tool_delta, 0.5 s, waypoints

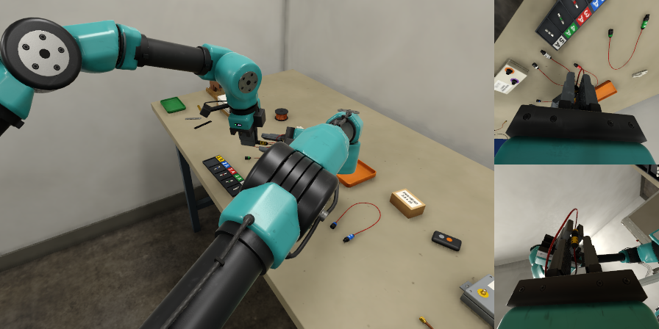R 31 449 705, -94 -1 34, -23 76 -61, 23. L -12 448 729, 9 98 16, 33 -19 92, 11. Camera 600, -2 59 81, 100 4 0

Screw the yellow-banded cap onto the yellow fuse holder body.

R500501500499500489477 L500500500500500500489
